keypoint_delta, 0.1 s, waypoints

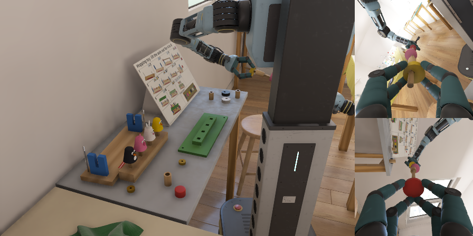R 588 542 1220, -81 -23 53, 16 -97 -17, 28, tips 19 -23 130, 19 21 130, -19 5 130, -19 -4 131. L 343 482 1369, 82 23 -52, -46 81 -36, 24, tips 19 20 131, 19 -20 130, -19 -20 130, -19 20 130. Base. Camera 631, -1 47 88, 100 3 0

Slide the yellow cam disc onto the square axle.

R500500500502485498497514503t499533483i507452461m500457456r500544453 L500498500506491504494514495t500499500i500501500m500501500r500499500 B500500500
